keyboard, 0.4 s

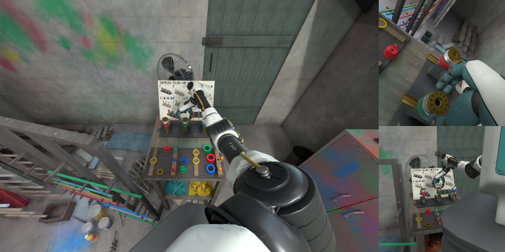R -28 576 632, 0 100 0, -100 0 1, 42, tips 15 19 124, 23 75 125, 6 76 126, -10 40 66, -22 39 59. Base. Head -40 45. Camera 1538, 0 71 70, 100 0 0

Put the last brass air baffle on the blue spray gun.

> a25 r4 s49 q5 x1
